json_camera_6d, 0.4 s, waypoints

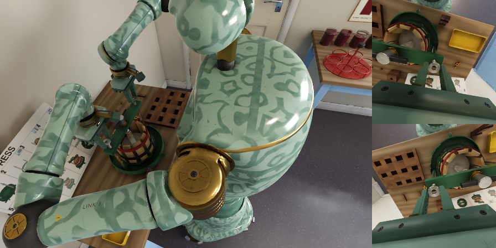R -219 -111 776, 6 59 80, -27 79 -56, 27. L -278 58 658, 6 60 80, -27 78 -56, 27. Base. Camera 1628, -6 -60 -80
{"right": {"position": [-0.219, -0.111, 0.776], "rotation": [0.961, 0.183, -0.207, -0.269, 0.786, -0.556], "gripper": 0.027}, "left": {"position": [-0.278, 0.058, 0.658], "rotation": [0.960, 0.185, -0.210, -0.273, 0.781, -0.561], "gripper": 0.027}, "base": [0.000, 0.000, 0.000]}

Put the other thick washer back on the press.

{"right": {"position": [-0.220, -0.110, 0.778], "rotation": [0.962, 0.180, -0.205, -0.266, 0.787, -0.556], "gripper": 0.016}, "left": {"position": [-0.277, 0.059, 0.659], "rotation": [0.960, 0.183, -0.212, -0.272, 0.788, -0.553], "gripper": 0.016}, "base": [0.000, 0.000, 0.000]}
